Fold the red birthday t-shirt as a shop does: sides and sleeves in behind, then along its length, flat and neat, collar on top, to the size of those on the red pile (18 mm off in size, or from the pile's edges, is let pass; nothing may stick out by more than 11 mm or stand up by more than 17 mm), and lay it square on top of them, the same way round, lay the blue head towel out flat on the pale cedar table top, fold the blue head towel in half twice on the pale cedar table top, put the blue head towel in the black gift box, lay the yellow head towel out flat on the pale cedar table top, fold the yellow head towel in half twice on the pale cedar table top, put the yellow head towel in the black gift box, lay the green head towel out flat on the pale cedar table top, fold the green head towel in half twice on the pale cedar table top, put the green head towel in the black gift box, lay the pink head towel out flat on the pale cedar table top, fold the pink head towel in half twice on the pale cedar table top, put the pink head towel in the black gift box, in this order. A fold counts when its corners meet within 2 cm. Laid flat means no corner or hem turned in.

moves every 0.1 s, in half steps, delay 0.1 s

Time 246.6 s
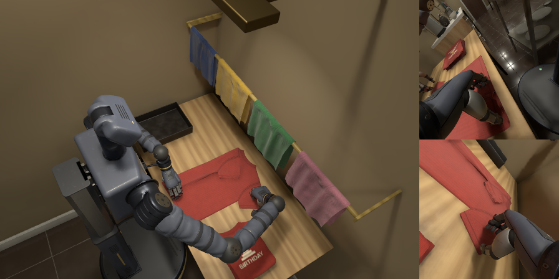C555 R575859410511599509453497588038t515520624i521574626m504573625r487574622l472576609e530797332 L465864426500600500452500588087t515506624i521403626m504404626r487403622l473405607e399812503

L496502505
L496502503m500497500
Lt500500499
Lt500495501i500501500m500501500r500505500l500501501
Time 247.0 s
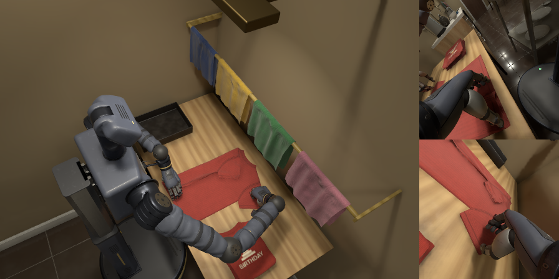C555 R575859410511599509453497588038t515520624i521574626m504573625r487574622l472576609e530797332 L465864427500600500452500588094t516510624i521401626m504400625r487400621l473403606e398811504

Lt500488503i500504501m500503500
Lt500483503i500508501m500506500r500506500l500502501
Lt500488502i500505501m500504500
Lt500493501
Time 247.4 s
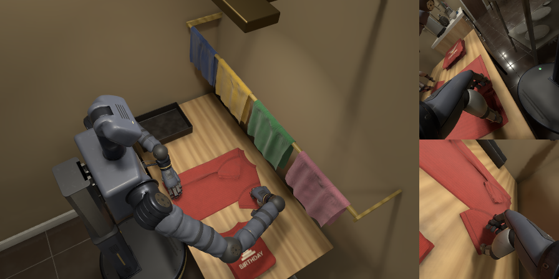C555 R575859410511599509453497588038t515520624i521574626m504573625r487574622l472576609e530797332 L465864427500600500452500588077t515498626i521406627m504405625r487406621l473405607e398811504

L500504500500502500500t500498500r500501500
Lt500501499i500499499r500501500l500501500
Lt500503499i500498499m500499500
Lr500501500
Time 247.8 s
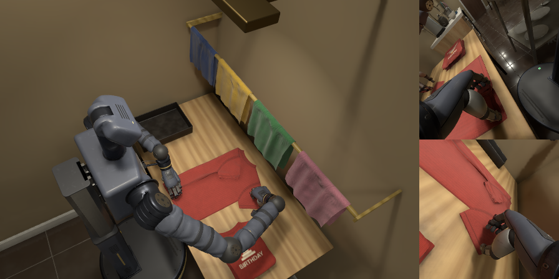C555 R575859410511599509453497588038t515520624i521574626m504573625r487574622l472576609e530797332 L465864427500600500453500588078t515498626i521406626m504405625r487407621l473407608e398811504

L500496500t500503500l500501501
L500490500t500504500i500498500m500498500r500498500l500500501
L501482498t500504499i500497500m500498500r500495500l500497499
L502472496t500503499m500498500r500494500l500494497
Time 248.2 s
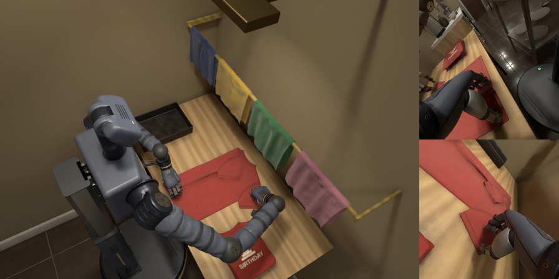C555 R575859410511599509453497588038t515520624i521574626m504573625r487574622l472576609e530797332 L465863427500600500453500588084t515503625i521403626m504403625r487407621l473407608e399811504

L503468495m501500500r500499500l500497499
L507472490t500496501i500503500m500503500r500504500l500501501
L510478483t500495500m500504500r500504500l499501500
L514482474t500496500r500502500
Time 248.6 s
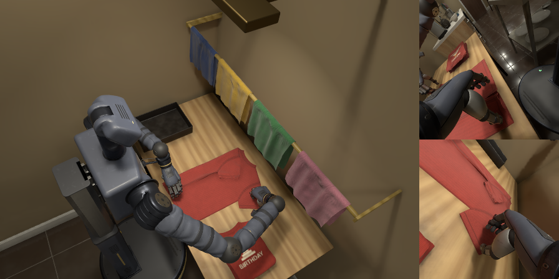C555 R575859410511599509453497588038t515520624i521574626m504573625r487574622l472576609e530797332 L466857426500600500453500588084t515503625i521404626m504404625r487406621l473406607e401811505

L519484465i500503499m500504500r500503500l499500500
L521488459t500497500
L522490457i500503500m500505500r500504500l500501500
L523492456t500497500i500505500r500503500
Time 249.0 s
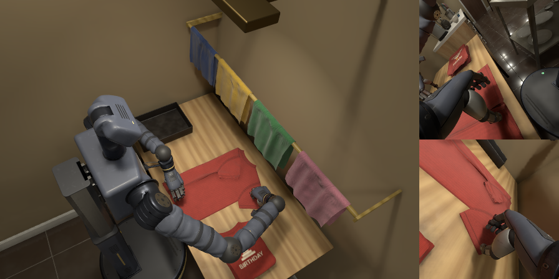C555 R575859410511599509453497588038t515520624i521574626m504573625r487574622l472576609e530797332 L470854417500600500453500588074t515498625i521408625m504409625r487409621l473410609e410816498

L524494454t500497499i500506500m500505500r500505500l500502500
L523496456m500504500
L522496457t500496500i500505500m500505500r500505500l499501499
L522500457t500494500i500504500m500504500l499499499
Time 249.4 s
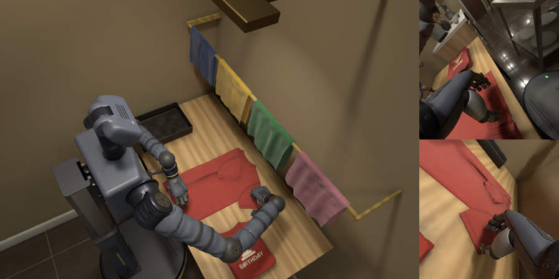C555 R575859410511599509453497588038t515520624i521574626m504573625r487574622l472576609e530797332 L476853407500600500453500588065t515494624i521414625m504415625r487414621l473416611e418820491

L523502456m500501500r500505500l499502499
L523504456t500499500i500502500m500502500r500502500l499498499
L523504456t500495500i500505500m500505500r500505500l499502498
L523506456i500505500l500500499
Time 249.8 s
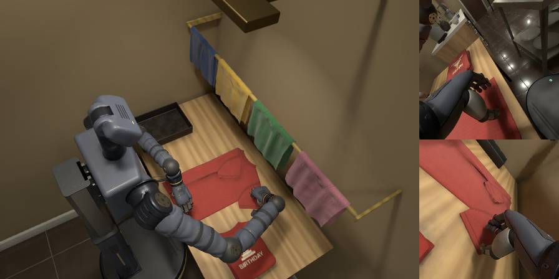C555 R575859410511599509453497588038t515520624i521574626m504573625r487574622l472576609e530797332 L480853399500600500453500588058t515490624i521417625m504417625r487418621l473417610e424822484

L522508457t500495500i500505500m500505500r500505500l500502499
L520512461t500495500i500505500m500505500r500504500l500504500
L517514468i500505500m500505500r500504500l500505500
L511518476t500496500m500503500l500504500
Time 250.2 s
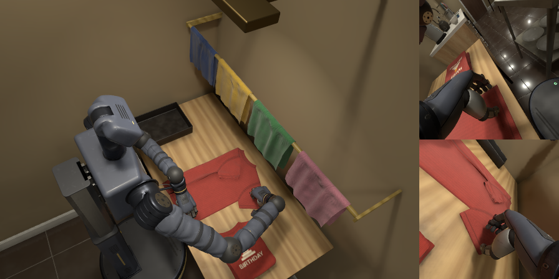C555 R575859410511599509453497588038t515520624i521574626m504573625r487574622l472576609e530797332 L485856390500600500453500588045t515484624i521424625m504424625r487424621l472421609e430824476

L508522484i500501500
L504522491t500492499i500504499m500502499
L502516496t499500500i501500500m500501500
L501508498t499500500i500499500m500499500
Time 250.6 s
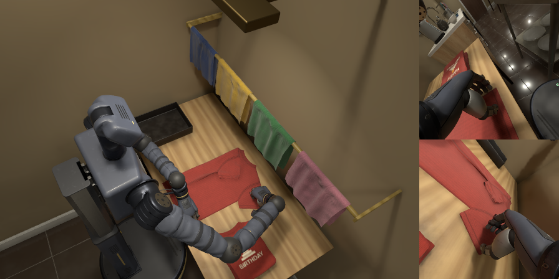C555 R575859410511599509453497588038t515520624i521574626m504573625r487574622l472576609e530797332 L486860387500600500453500588036t516478624i521428625m504427625r488426621l472423609e431825473

Lm500499501
Lm500499500
hold
R500500500
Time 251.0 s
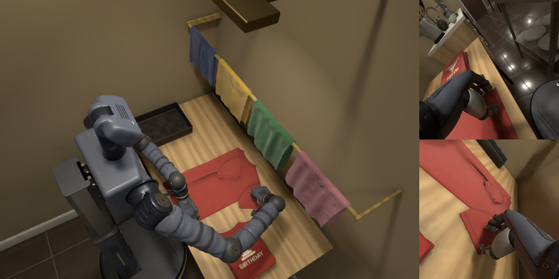C555 R575859410511599509453497588038t515520624i521574626m504573625r487574622l472576609e530797332 L487860387500600500453500588039t515480624i521426625m504426625r488426621l472423609e431825472

R500502500 L499502502
R500504500 L499504502
R500506500 L499506502
R501508503 L499508502498500499500
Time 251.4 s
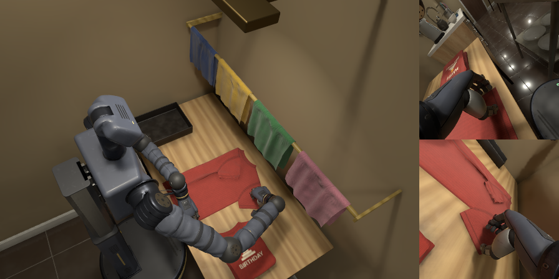C555 R575860410511599509453497588038t515520624i521574626m504573625r487574622l472576609e530797332 L486861387500600500453500588039t515480624i521426625m504426625r488426621l472423609e431825472

R501512503 L498510504
R501512503 L498510504498500499500
R499512502 L499508502
R500508500 L499506502498500499500
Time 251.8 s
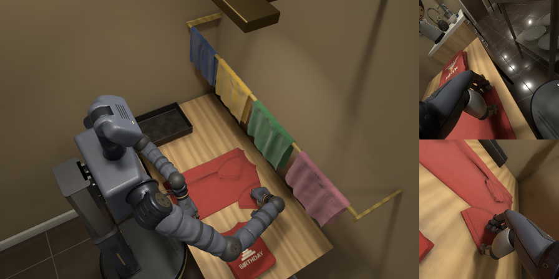C555 R575863410511599509453497588038t515520624i521574626m504573625r487574622l472576609e529798333 L486863388501600499453501588039t515480624i521426625m504426625r488426621l472423609e429826473

R500506500 L499506502
hold
R499502502
hold
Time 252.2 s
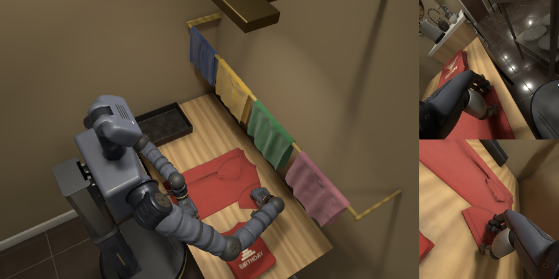C555 R575864410511599509453497588038t515520624i521573626m504573625r487574622l472576609e529799334 L486864388501600498453502588039t515480624i521426625m504426625r488426621l472423609e428826474

hold
hold
R500502500 L502502501
R500504500i500500499 L502504501
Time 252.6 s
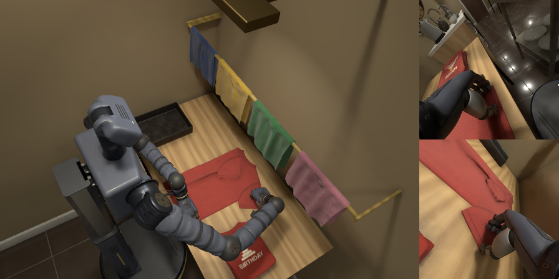C555 R575864410511599509453497588038t515520624i521573626m504573625r487574622l472576609e529799334 L486864388501600498453502588039t515480624i521426625m504426625r488426621l472423609e428826474

R500506500 L500504500
L500506500
R500508500 L500506500
Lt501500500
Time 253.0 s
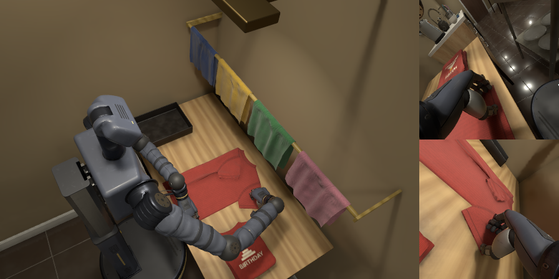C555 R575864410511599509453498588038t515520624i521573625m504573625r487574622l472576609e529799334 L486864388501600498453502588039t514480624i521426625m504426625r488426621l472423609e428826473

Rt500500501i500500501
hold
Lt501500501
R501508498
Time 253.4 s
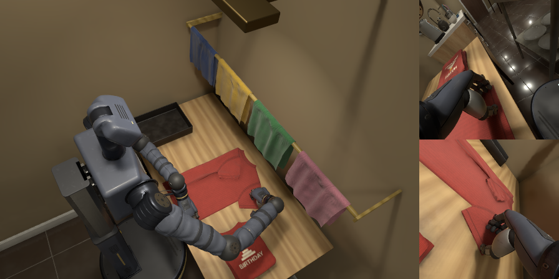C555 R575864410511599509453498588038t515520625i521573626m504573625r487574622l472576609e529799334 L486864388501600498453502588039t514480624i521426625m504426625r488426621l472423609e429826473

hold
hold
Rt500502500i500499500m500498500r500498500l500498500 Lt501498500i500502500m500502500r500502500l500503500
R500508500i500498500 L499508502t501494499m500501500r500505500l500505500
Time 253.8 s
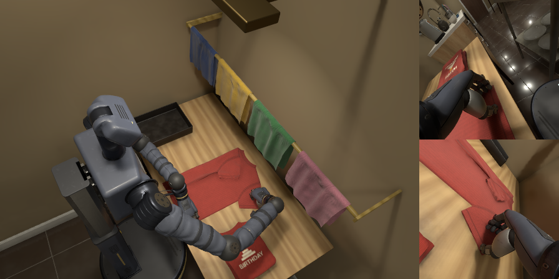C555 R575864410511599509453498588038t515520625i521573626m504573625r488573622l472575609e529799334 L486864388501600498453502588038t515480625i521426625m504426625r488426621l472424609e429826473

R499508502t500504500i500496500m500498500r500497500l500497500 L498506504498500499500t501487497i500505499m500503499l500505500
R498508504t501507499r500494500l500494500 L497506505t502481496i500508499m500504499r500504500
R498508504t501514497i500494498m500497499r500494500 Lm500504499l500502500
R498508504t502520495i500491497m500495498r500495500l500495500 L498504504t501490497i500506499m500504499r500503500l500503500
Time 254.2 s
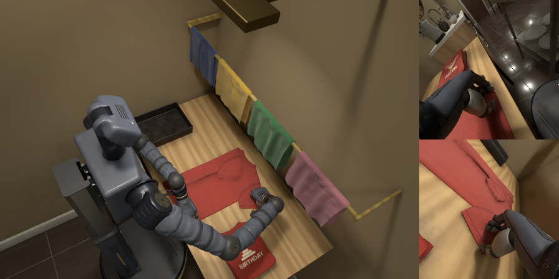C555 R575864411511599509453498588032t514523625i521569626m504571625r488569622l472570609e529799334 L486865389502600498453503588020t516466622i521433624m504430624r488431621l472429609e428826474

R497506505m500495499r500497500 L497504505t501494499i500505500m500504500r500504500l500504500
R496504505i500494499l500498500 L497504505t500496499i500504499m500504500l500504500
R496504503t501504499i499496500m500497500r500498500l501497500 L497504505t500497500i500504500m500504500r500503500l500503500
R498506504r500497500 L497506505t500496499i500504499m500504500r500503500l500503500
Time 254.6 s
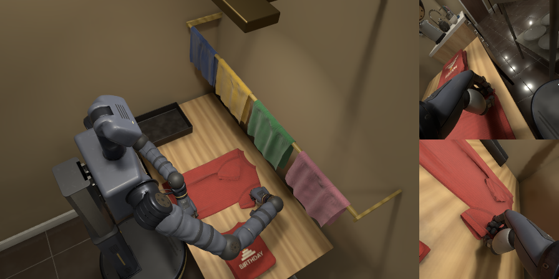C555 R574864412511599509453497588006t516541620i521561623m504565624r488564622l472566609e529799335 L485865389502600497453503588007t516459620i521438624m504435624r488435621l472434609e427826475

Rt500503500i500497500m500497500l500497500 L497506505r500503500l500503500
R499506502t500503500i500497500m500497500r500497500l500497500 L499506506t500496499i500504499m500503500r500503500l500503500
R498508504 L499506506t500496499
R498508504t500504499i500497500m500497500r500497500l500497500 L498506508i500504499r500502500l500502500
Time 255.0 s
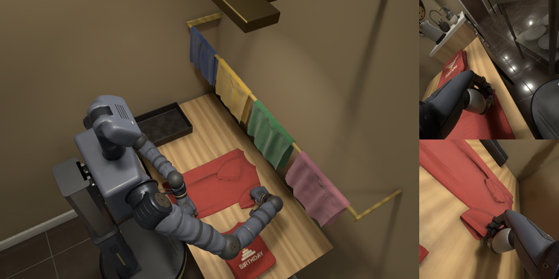C555 R574865412511599509453497588002t516543621i521558623m504562624r488561622l472563609e529799335 L485865390502600497453503588004t516458620i521439624m504438624r488438622l472437609e426826475

R498508504t500505499i500497500 Lt500495499i500505499m500502500r500502500
R498508504m500498500r500498500l500498500 L498508508
R497510505t500506498i500496499m500498500r500498500l500498500 L498508508l501501500
R497510505t501507498m500498500r500497500l500498500 L497508507t500494498i500506499m500502500r500502500l500502500
